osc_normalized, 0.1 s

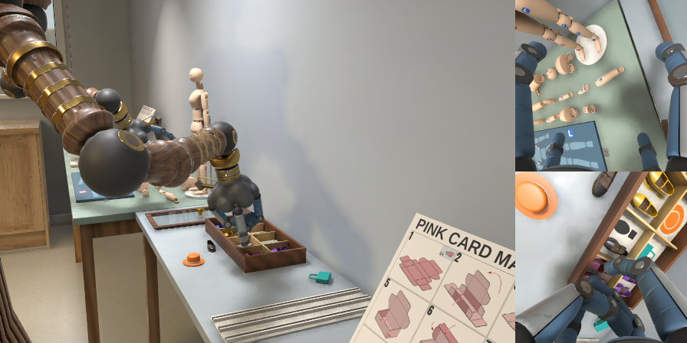R 612 -151 69, 23 14 -96, 96 -15 21, 0, tips 0 34 114, 19 1 178, 0 -8 139, -15 0 178. L 447 467 181, 52 35 -78, 45 -89 -10, 195, tips 0 110 179, 110 0 179, 0 -110 179, -110 0 179. Base. Camera 278 -1301 500, 30 93 -21, 95 -31 0

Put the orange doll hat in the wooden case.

[-0.139, 0.034, 0.006, -0.007, 0.092, -0.202, 1.00, 0.000, 0.000, 0.000, -0.017, -0.003, 0.000, 0.000, 0.000, 0.000, 0.000, 0.000, 0.000, 0.000, 0.000, 0.000, 0.000, 0.000, 0.000, -1.00, 0.000, 0.000, 0.000, 0.000, 0.000, 0.000, 0.000, 0.000, 0.000, 0.000, 0.000, 0.000, 0.000, 0.000, 0.000]
